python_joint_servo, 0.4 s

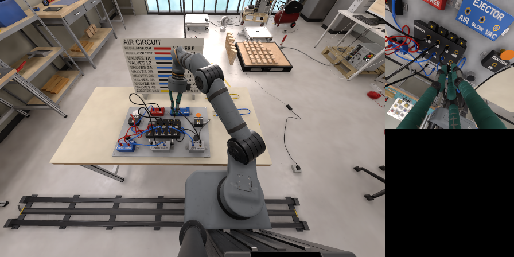R joints 11 -43 55 49 -17 110 106, 520 274 157, -38 15 -91, 85 -34 -40, 15. Torso joints 771. Base. Head 0 57. Camera 10 169 760, 54 0 -84, 0 -100 0
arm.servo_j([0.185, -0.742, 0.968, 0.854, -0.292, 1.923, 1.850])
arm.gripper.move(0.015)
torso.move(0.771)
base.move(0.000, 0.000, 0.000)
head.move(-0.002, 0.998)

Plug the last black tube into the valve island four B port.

arm.servo_j([0.249, -0.816, 1.053, 0.897, -0.197, 1.746, 1.899])
arm.gripper.move(0.000)
